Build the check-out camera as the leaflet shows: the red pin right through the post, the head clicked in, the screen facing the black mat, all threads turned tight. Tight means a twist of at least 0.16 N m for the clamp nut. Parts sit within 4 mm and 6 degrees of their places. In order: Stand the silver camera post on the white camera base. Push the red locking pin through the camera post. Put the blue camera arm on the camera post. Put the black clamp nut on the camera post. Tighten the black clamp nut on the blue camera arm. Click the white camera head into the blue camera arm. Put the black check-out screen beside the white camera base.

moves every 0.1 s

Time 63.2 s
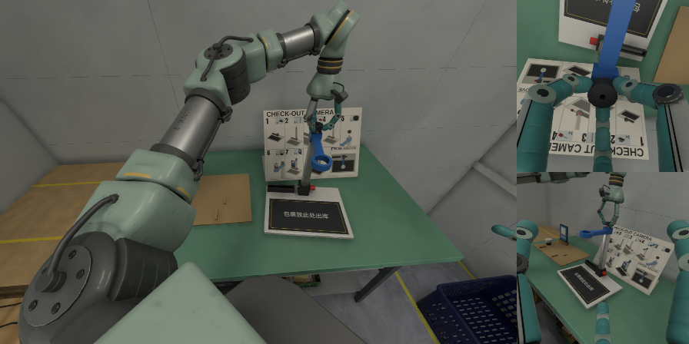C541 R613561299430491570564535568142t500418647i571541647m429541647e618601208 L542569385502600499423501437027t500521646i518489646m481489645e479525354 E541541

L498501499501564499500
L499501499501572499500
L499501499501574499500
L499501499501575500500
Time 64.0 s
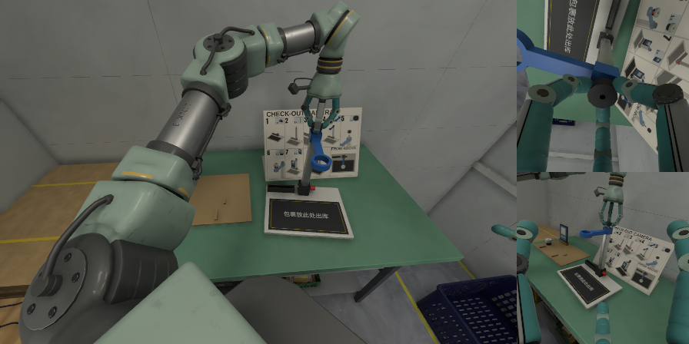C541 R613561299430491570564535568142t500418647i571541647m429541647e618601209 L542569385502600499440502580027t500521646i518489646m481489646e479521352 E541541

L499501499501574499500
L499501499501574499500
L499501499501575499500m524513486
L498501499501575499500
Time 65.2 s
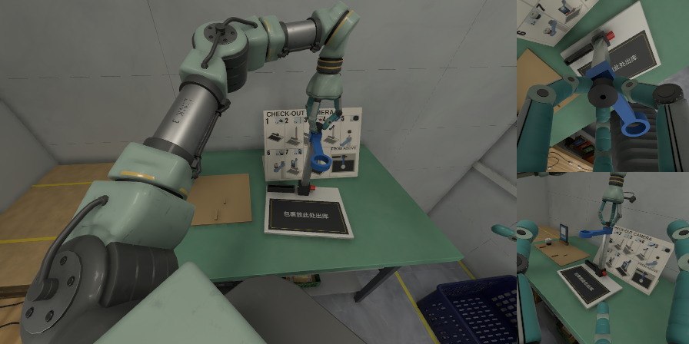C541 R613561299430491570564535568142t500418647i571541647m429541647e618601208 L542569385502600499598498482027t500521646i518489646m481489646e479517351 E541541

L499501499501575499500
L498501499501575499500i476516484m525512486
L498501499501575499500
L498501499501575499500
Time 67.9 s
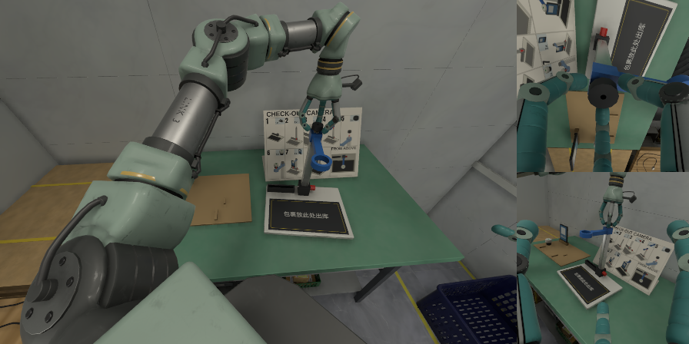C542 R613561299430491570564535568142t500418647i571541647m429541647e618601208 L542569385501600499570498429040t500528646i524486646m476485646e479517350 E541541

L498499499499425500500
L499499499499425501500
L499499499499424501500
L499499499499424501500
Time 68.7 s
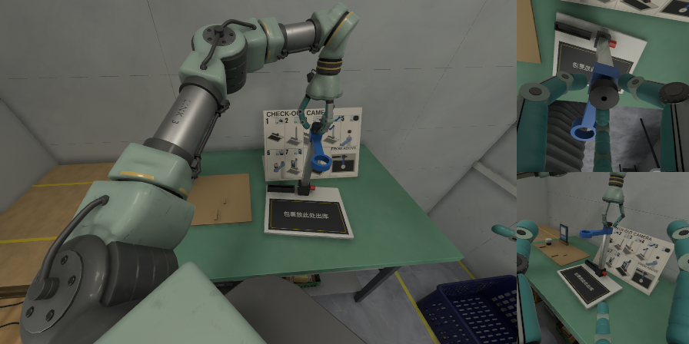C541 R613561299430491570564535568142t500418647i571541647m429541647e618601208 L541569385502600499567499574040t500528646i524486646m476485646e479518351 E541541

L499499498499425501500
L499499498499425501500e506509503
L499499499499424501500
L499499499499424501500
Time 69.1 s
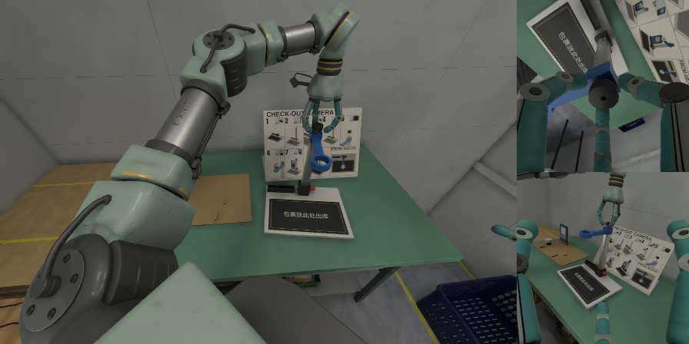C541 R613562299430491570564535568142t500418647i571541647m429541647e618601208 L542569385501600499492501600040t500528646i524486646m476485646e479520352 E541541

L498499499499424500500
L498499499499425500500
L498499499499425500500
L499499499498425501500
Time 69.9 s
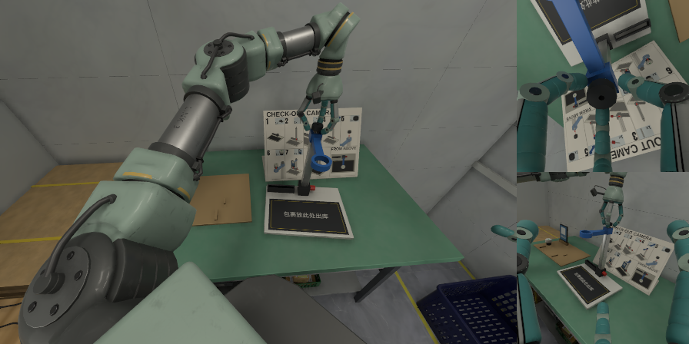C542 R613562299430491570564535568142t500418647i571541647m429541647e618601208 L542570385501600499401501486040t500528646i524486646m476485646e479524353 E541541

L498499499499424500500
L498499498499437500500
L499499499500459500500
L499499499500480500500
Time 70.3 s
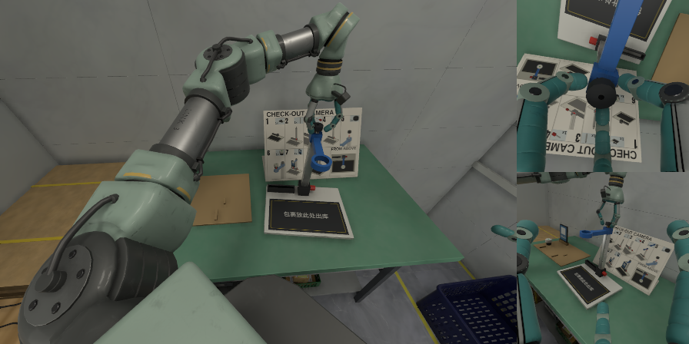C542 R613562299430491570564535568142t500418647i571541647m429541647e618601208 L542570385502600499429500429040t500528646i524486646m476485646e479525354 E541541

hold
hold
hold
Lt500497500i497502500m502502500
Lt500496500i496502500m503502500
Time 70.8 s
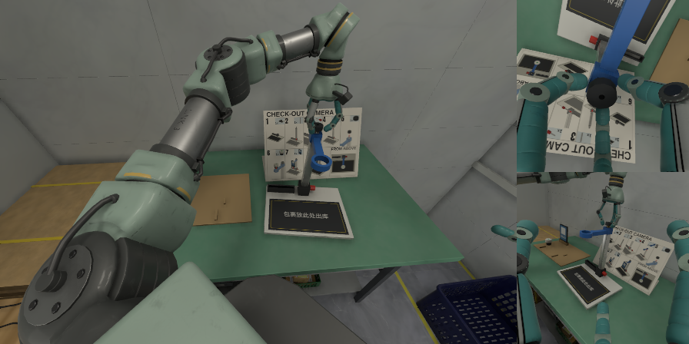C542 R613562299430491570564535568142t500418647i571541647m429541647e618601208 L542570385501600499432500427038t500527646i523486646m476486646e479526354 E541541

Li496502500
Lt500496500i496502500m503502500
Lt500496500i496502500m503502500
Lt500496500i499501500
Lt500499500i499501499m501500500
Lt500492497i489507495m510506496
Lt500485492i479513488m520512489
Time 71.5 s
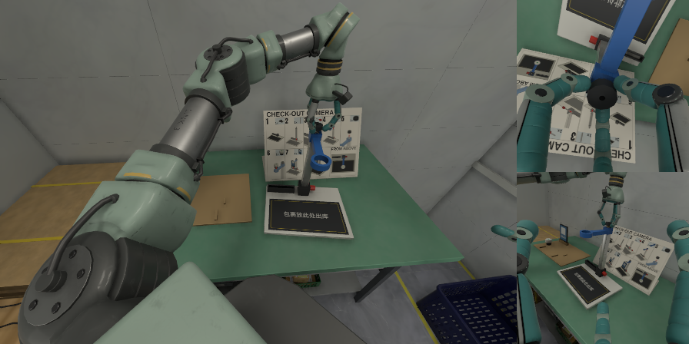C541 R613562299430491570564535568142t500418647i571541647m429541647e618601208 L542570385501600499432500427030t500522647i520488646m480488646e479526354 E541541

Lt500479489i473516483m525515484
L499499498500504500500t500483491i478514486m522512487
L499498498500523500500t500487494i483511490m517509491
L498498498501545499500
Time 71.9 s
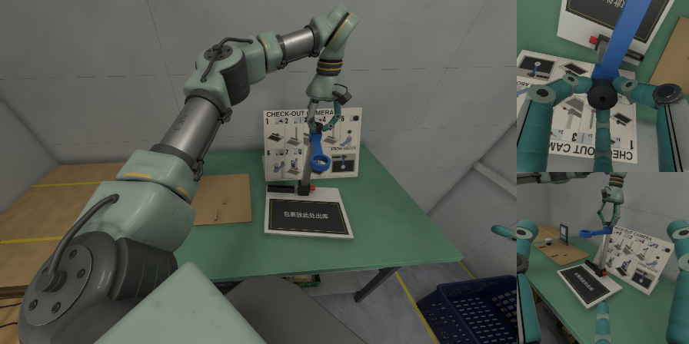C542 R613562299430491570564535568142t500418647i571541647m429541647e618601208 L542570385501600499428500430027t500521646i518489646m481489645e479525353 E541541

L499498498501563499500
L498498499501572499500i483511491
L499498499501574499500
L499498499501575499500t500485493i480512489m520511490
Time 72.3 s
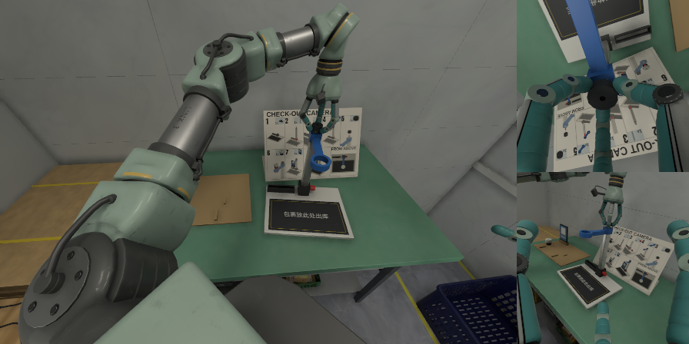C542 R613562299430491570564535568142t500418647i571541647m429541647e618601208 L542570385501600499400501494027t500521646i519489646m481489646e479524353 E541541

L499498499501575499500t500483492i477514487m522512488
L499498499502576499500t500481490i475515484m524513485
L499498499502576499500
L498498498501576499500
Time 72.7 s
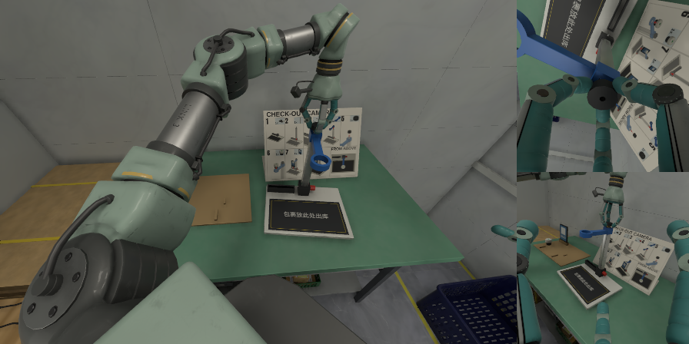C542 R613562299430491570564535568142t500418647i571541647m429541647e618601208 L542570385501600499427502569027t500521645i518489646m481489646e479522352 E541541

L498498498501575499500
L498498498501575499500
L499498498501575499500
L499498498501576499500
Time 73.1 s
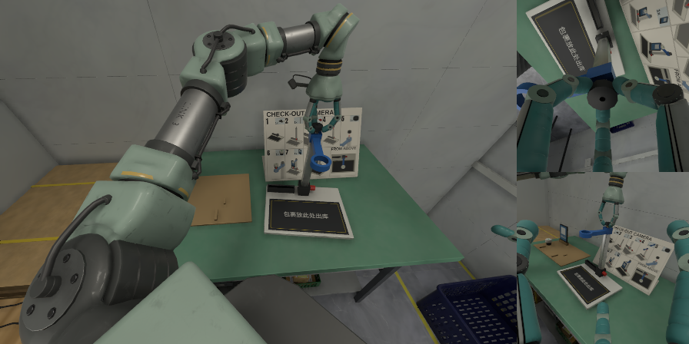C542 R613562299430491570564535568142t500418647i571541647m429541647e618601208 L541570385501600499500501600027t500521645i518489646m481489646e479520352 E541541

L499498499501576499500
L499498499501576499500
L499498499501576499500
L499498498501576499500
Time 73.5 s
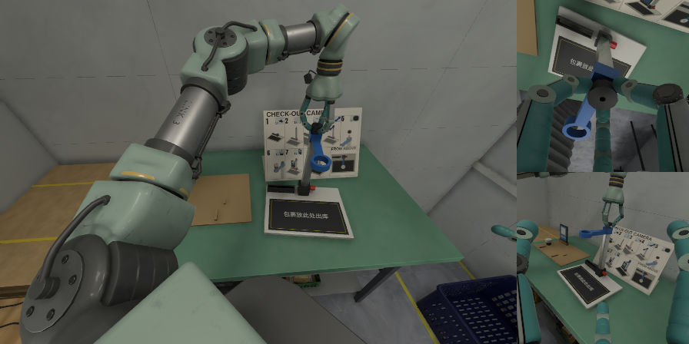C542 R613562299430491570564535568142t500418647i571541647m429541647e618601208 L542570385501600499573500568027t500521645i518489646m481489646e479519351 E541541

L499498498501575498500i476516485m525513485
L498498498501575498500
L498498499501575498500
L498498499501576499500
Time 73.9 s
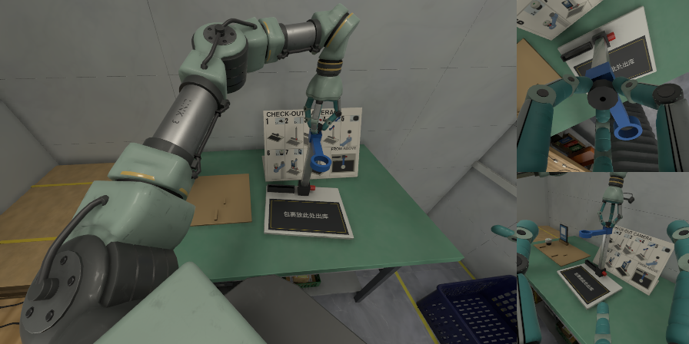C542 R613562299430491570564535568142t500418647i571541647m429541647e618601208 L542570385501600499600499493027t500521645i518489646m481489646e479518350 E541541

L499498499501576499500
L499498498501576499500
L499498498501575499500
L498498498501575499500
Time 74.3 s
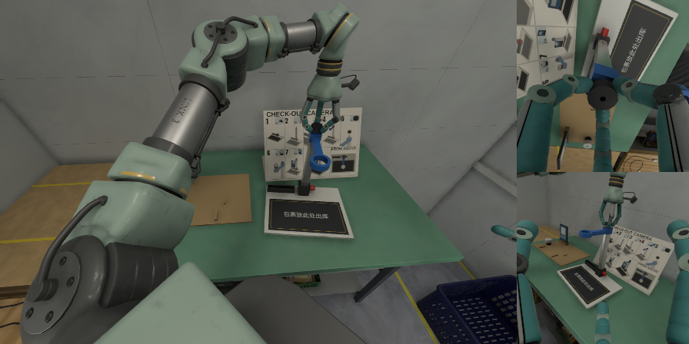C542 R613562299430491570564535568142t500418647i571541647m429541647e618601208 L542570385501600499571498429027t500521645i518489646m481489646e479517350 E541541

L498498499501575499500
L498498499501572499500
L499498499501553499500
L499498498500531500500
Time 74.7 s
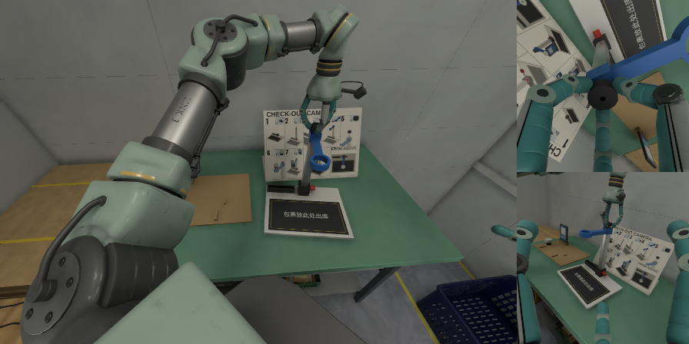C542 R613562299430491570564535568142t500418647i571541647m429541647e618601208 L542570385502600499492499400027t500521645i518489646m481489646e479516350 E541541

Lt500484492i479514487m522512487
Lt500488495i484511491m518509491
hold
hold
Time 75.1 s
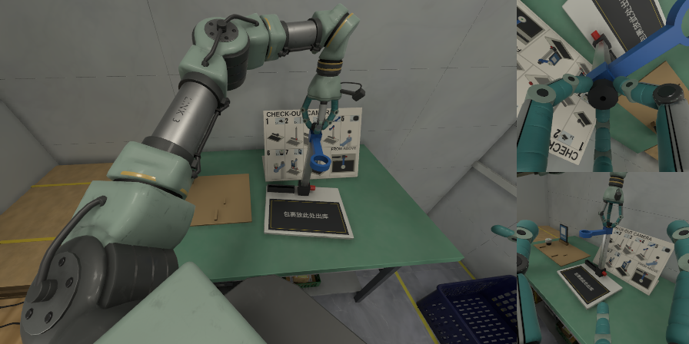C542 R613562299430491570564535568142t500418647i571541647m429541647e618601208 L542570385501600499481499402027t500522646i519489646m481489646e479516350 E541541

Lt500486494m517509491
Lt500493497i491505496m509505496
Lt500500499i499500500m501500500
Lt500502500i501499500m499499500
Lt500502500i502499500m498499500
L498499499t500503500i503498500m497498500
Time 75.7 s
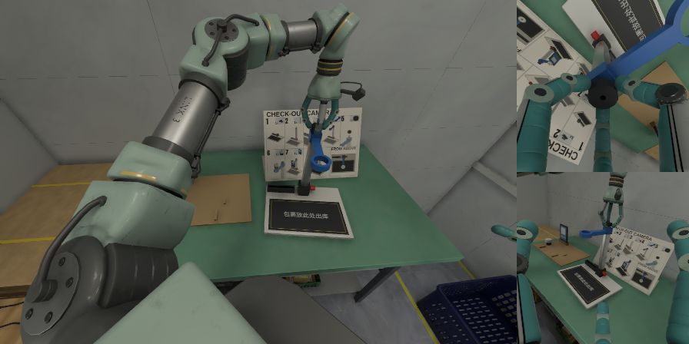C542 R613562299430491570564535568142t500418647i571541647m429541647e618601208 L542570385501600499481499402033t500525646i521488646m478488646e480516350 E541541

hold
Lm499499500
Lt500501500i501499500m499500500
L499499499500488500500t500501500i501499500m499500500
L499499499500466500500t500502500i501499500m499499500
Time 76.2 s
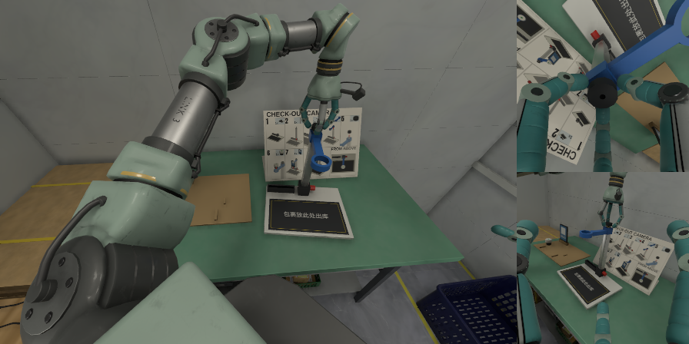C541 R613562299430491570564535568142t500418647i571541647m429541647e618601208 L542570385501600499483499402037t500527646i523486646m477487646e480516350 E541541

L499499499500445500500m499499500
L498499499499432500500i501500500
L498499499499427501500i501500500
L498499499499425501500
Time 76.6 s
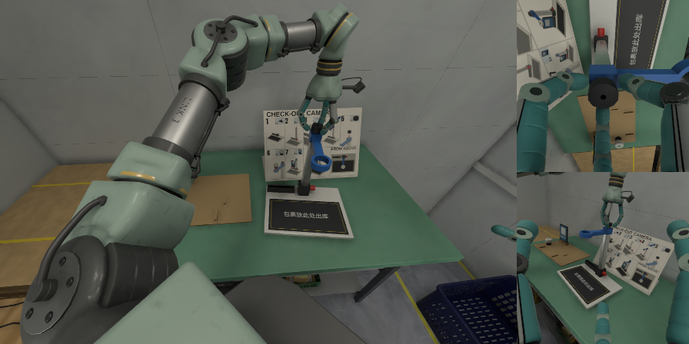C541 R613562299430491570564535568142t500418647i571541647m429541647e618601208 L542570385501600499554498416040t500528646i524486646m476486646e479517350 E541541

L499499499499424501500
L499499499499424500500
L499499499499424500500
L498499499499425501500
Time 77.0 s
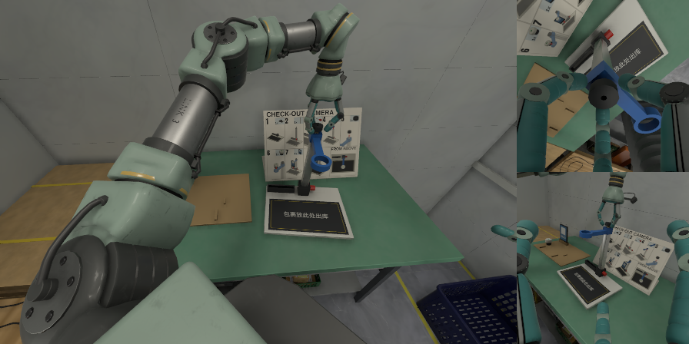C541 R613562299430491570564535568142t500418647i571541647m429541647e618601208 L542570385502600499598498482040t500528646i525486647m476486646e479517350 E541541

L498499499499425501500
L498499498499425501500
L499499498499424501500
L499499499499424501500
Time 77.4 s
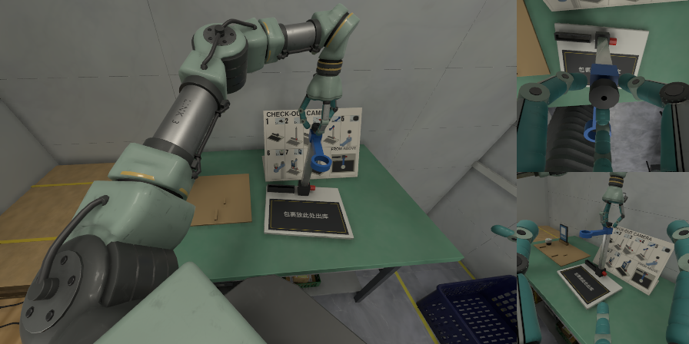C542 R613562299430491570564535568142t500418647i571541647m429541647e618601208 L542570385501600499581500559040t500528646i525486647m476486646e479518351 E541541

L499499499499424501500
L499499499499425500500e504509503
L499499498499425500500
L498499499499425500500
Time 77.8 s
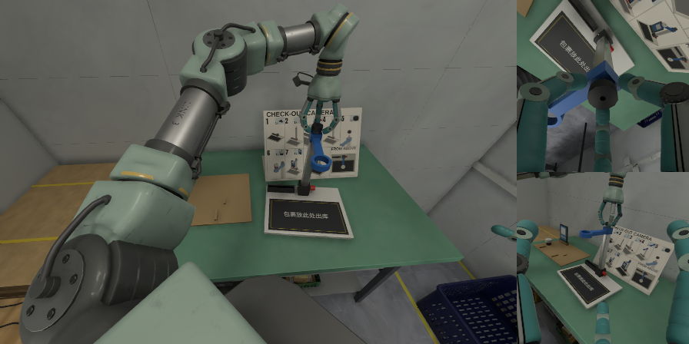C541 R613562299430491570564535568142t500418647i571541647m429541647e618601208 L542570385502600499512501599040t500528646i525486647m476486646e479520352 E541541

L498499499499425501500
L498499499499424501500
L499499499499424501500
L499499499499424501500
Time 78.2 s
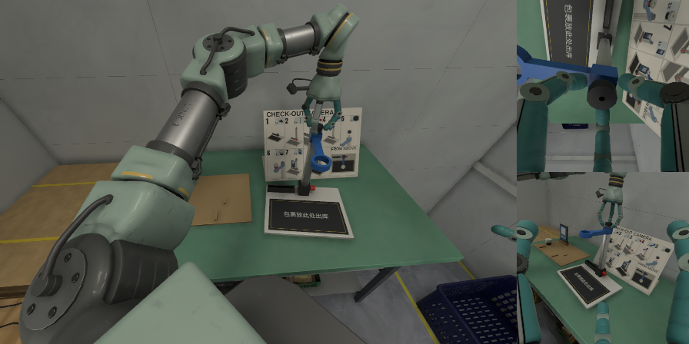C542 R613562299430491570564535568142t500418647i571541647m429541647e618601208 L542570385501600499436501577040t500528646i525486647m476486646e479521352 E541541

L499499499499425500500
L498499499499425500500
L498499498499425500500
L498499499498424501500
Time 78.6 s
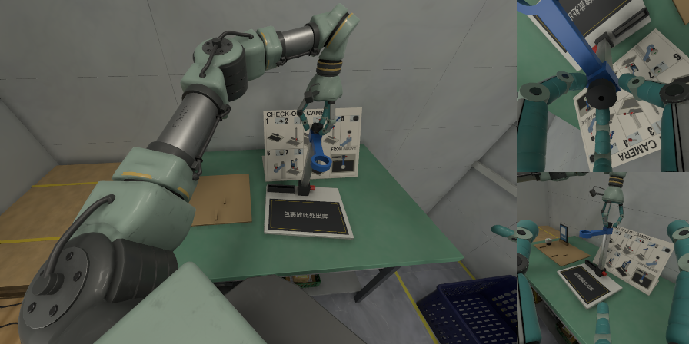C542 R613562299430491570564535568142t500418647i571541647m429541647e618601208 L542570385502600499400502506040t500528646i525486647m476486646e478523353 E541541

L499499499498424501500
L499499499499424501500
L499499498499437500500
L499499499500459500500
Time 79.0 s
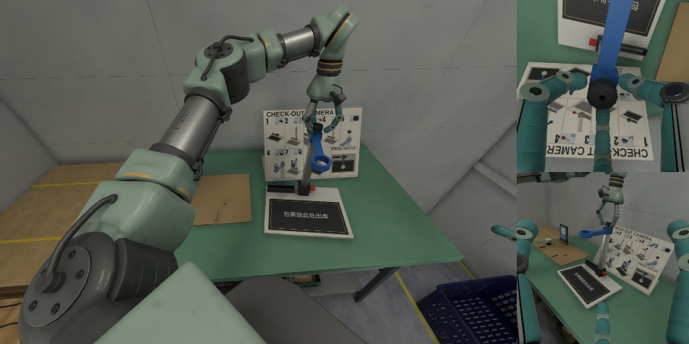C542 R613562299430491570564535568142t500418647i571541647m429541647e618601208 L542570385501600499424500435040t500528646i525486647m476486646e479525353 E541541

hold
hold
hold
hold
L498499498500500500500t500497500i497502500m503502500
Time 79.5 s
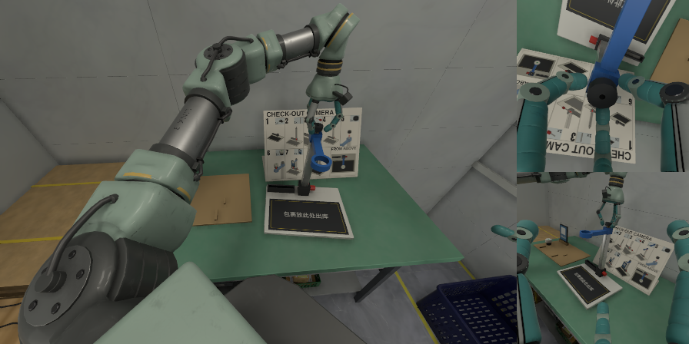C542 R613562299430491570564535568142t500418647i571541647m429541647e618601208 L542570385501600499432500427040t500528646i525486647m476486646e479525353 E541541

Li496502500
Lt500496500i496502500
Lt500497500i496502500m503502500
Lt500497501i496502500m503502501
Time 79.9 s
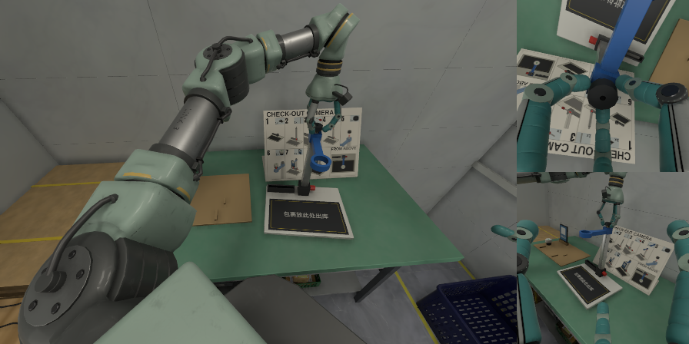C542 R613562299430491570564535568142t500418647i571541647m429541647e618601208 L542570385501600499432500427033t500524646i521488647m479488646e479525354 E541541

Lt500497501i496503500m503502501
L499499499t500498499i495503498m504502498
Lt500490495i485508492m514508492
Lt500482491i476514486m523513486
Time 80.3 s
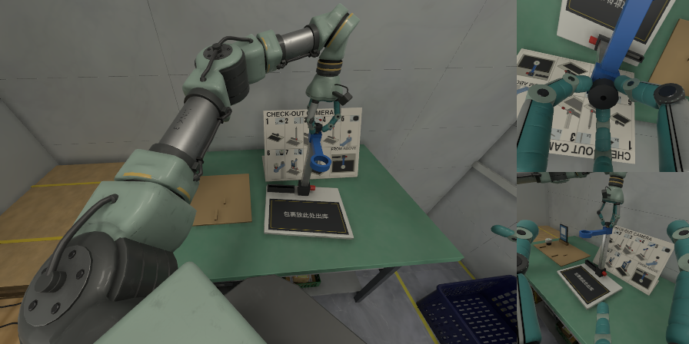C541 R613562299430491570564535568142t500418647i571541647m429541647e618601208 L542570385501600499432500427028t500523646i519489646m481489646e479525354 E541541

Lt500480490i474515483m525514484
L499498499500504500500i475515484
L499498499500523500500
L499498499501545499500
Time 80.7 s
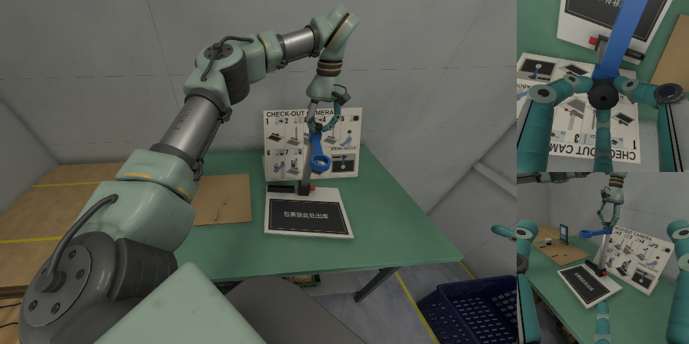C542 R613562299430491570564535568142t500418647i571541647m429541647e618601208 L542570385501600499424500435027t500522646i518489646m481490645e479525353 E541541

L499498499501563499500
L498498498501572499500
L498498498501575499500
L498498498501575499500
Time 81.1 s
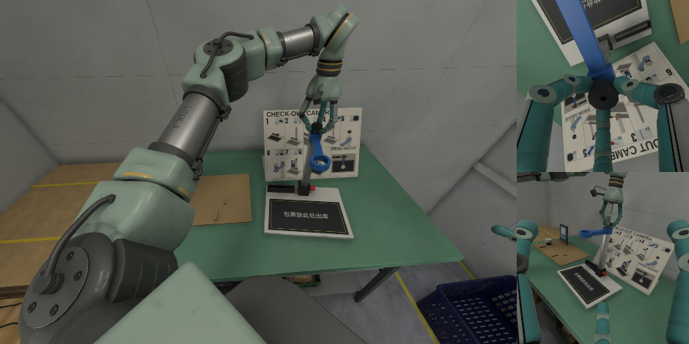C542 R613562299430491570564535568142t500418647i571541647m429541647e618601208 L542570385501600499400501504027t500522645i518489646m481490645e479523353 E541541

L499498499501575499500
L499498499501575499500
L499498499501576499500
L499498499502576499500
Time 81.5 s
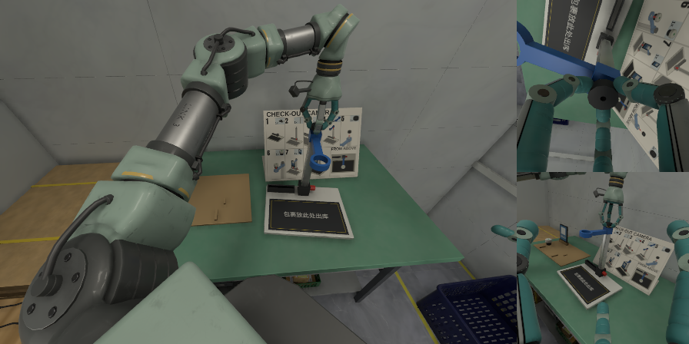C542 R613562299430491570564535568142t500418647i571541647m429541647e618601208 L542570385501600499435502576027t500522645i518489646m481490646e479521352 E541541

L499498498502576499500
L499498498501576499500
L499498498501576499500
L499498498501576499500
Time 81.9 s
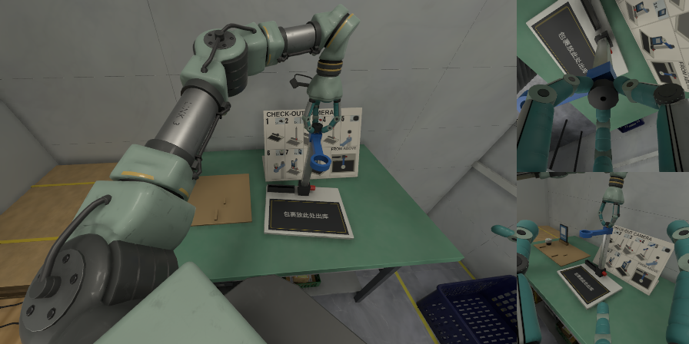C542 R613562299430491570564535568142t500418647i571541647m429541647e618601208 L542570385501600499511501599027t500522645i518489646m481490646e479520351 E541541

L498498498501576499500
L498498498501576499500
L498498499501575499500
L499498499501575499500
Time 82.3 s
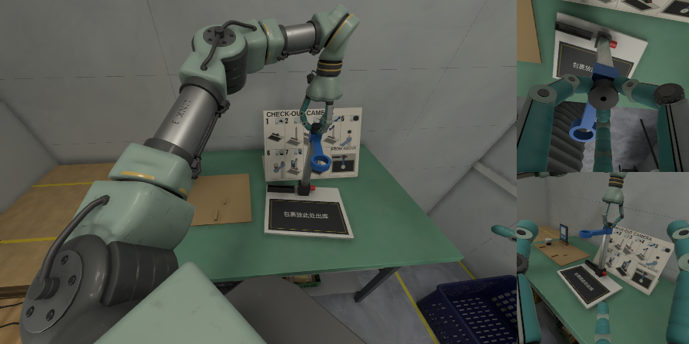C542 R613562299430491570564535568142t500418647i571541647m429541647e618601208 L542570385501600499580500560027t500522645i518489646m481490646e479519351 E541541

L499498499501575499500
L499498499501576499500
L499498498501576499500
L498498498501576499500
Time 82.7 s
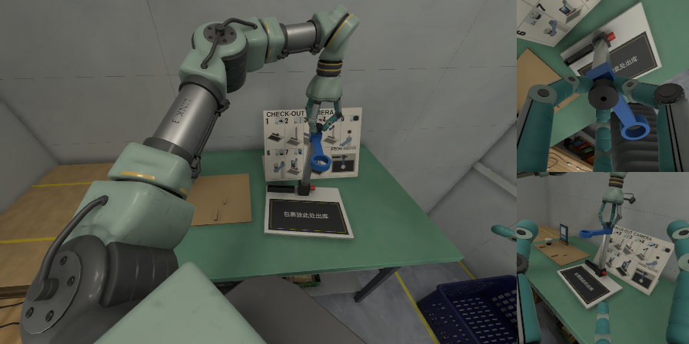C542 R613562299430491570564535568142t500418647i571541647m429541647e618601208 L542570385501600500598499482027t500522645i518489646m481490646e479518350 E541541

L498498498501576499500
L498498499501576499500
L498498499501575499500
L499498499501575500500
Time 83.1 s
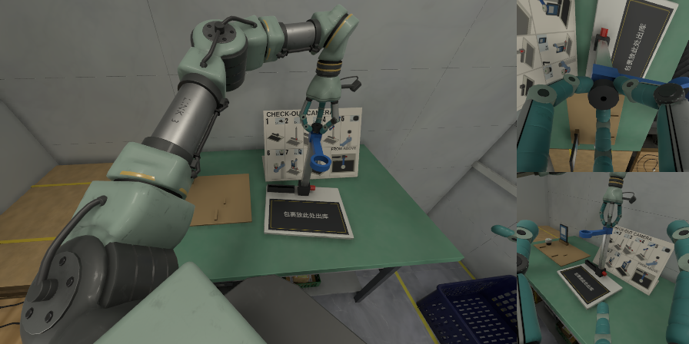C542 R613562299430491570564535568142t500418647i571541647m429541647e618601208 L542570385502600499554498416027t500522645i518489646m481490646e479517350 E541541

L499498498501575500500
L499498498501572500500i476515485m525512485
L498498498500553499500
L498498498500531499500
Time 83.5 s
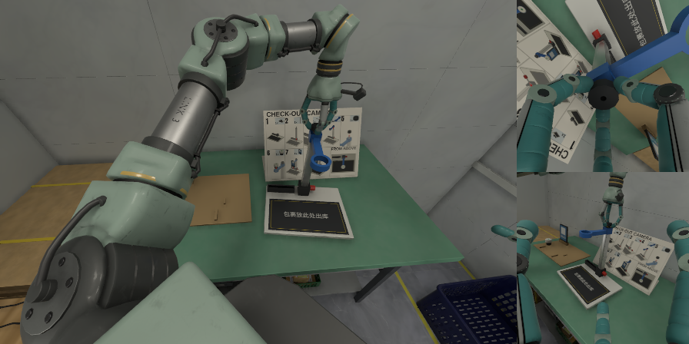C542 R613562299430491570564535568142t500418647i571541647m429541647e618601208 L542570385501600499486499401027t500522645i518490646m481489645e479516350 E541541

L498498499
L499498499500504500500
L499498499
hold
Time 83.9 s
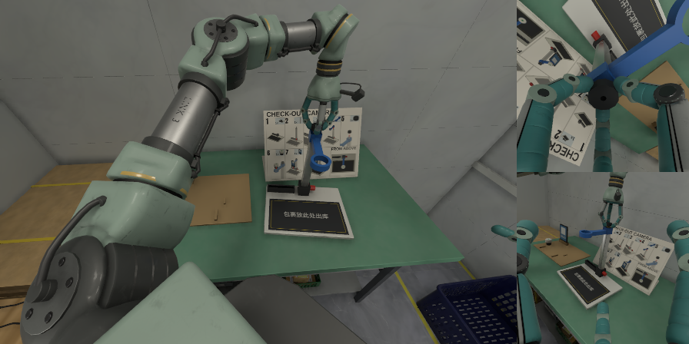C542 R613562299430491570564535568142t500418647i571541647m429541647e618601208 L542570385502600499480499402027t500522645i518490646m481489645e479516350 E541541

hold
Lt500490496i487508494m513507494
Lt500501500i499500500m501500500
Lt500502500i501499500m499499500
Lt500502500i502499500m498499500
Lt500502500i502499500m498499500
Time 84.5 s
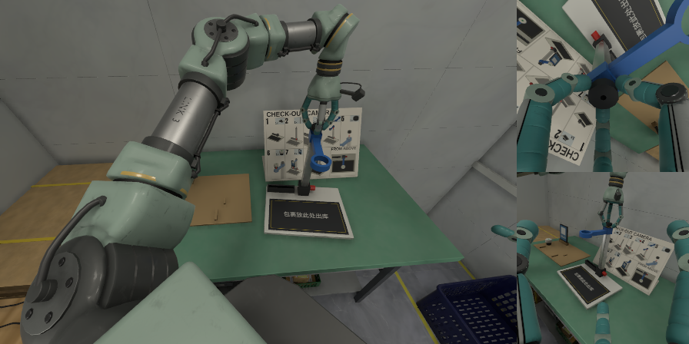C542 R613562299430491570564535568142t500418647i571541647m429541647e618601208 L542570385502600499480499402033t500525646i521488647m479488646e479516350 E541541

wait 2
Li501500499
Lt500501500i502498500m498499500
Lt500502500i503498500
L498499499500488500500m498499500
L498499499500466500500
